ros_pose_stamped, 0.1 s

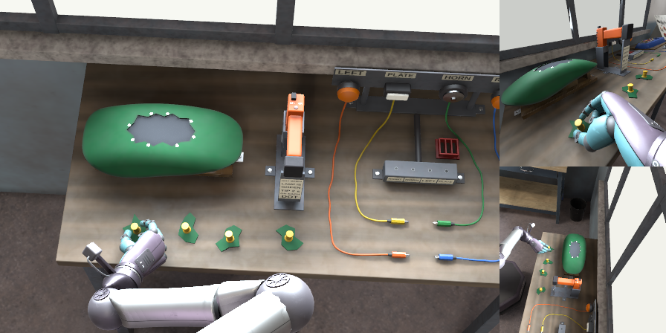R 502 75 24, 62 37 -69, 59 -80 11, 11, tips 15 28 124, 15 65 125, 6 44 75, -10 40 66, -21 39 59. Camera -95 -200 1649, 42 3 -90, 9 -100 1
pose: {position: {x: 0.5022, y: 0.0746, z: 0.0241}, orientation: {x: -0.866, y: -0.308, z: -0.388, w: 0.076}}
gripper: {position: 0.0110}
thumb: {thumb_x: 0.0148, thumb_y: 0.0284, thumb_z: 0.1242}
index: {index_x: 0.0154, index_y: 0.0650, index_z: 0.1254}
middle: {middle_x: 0.0064, middle_y: 0.0439, middle_z: 0.0746}
ring: {ring_x: -0.0099, ring_y: 0.0400, ring_z: 0.0665}
little: {little_x: -0.0209, little_y: 0.0387, little_z: 0.0593}

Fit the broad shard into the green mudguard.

pose: {position: {x: 0.5022, y: 0.0747, z: 0.0239}, orientation: {x: -0.866, y: -0.308, z: -0.387, w: 0.076}}
gripper: {position: 0.0067}
thumb: {thumb_x: 0.0148, thumb_y: 0.0334, thumb_z: 0.1242}
index: {index_x: 0.0154, index_y: 0.0600, index_z: 0.1254}
middle: {middle_x: 0.0063, middle_y: 0.0438, middle_z: 0.0746}
ring: {ring_x: -0.0100, ring_y: 0.0402, ring_z: 0.0667}
little: {little_x: -0.0206, little_y: 0.0386, little_z: 0.0593}
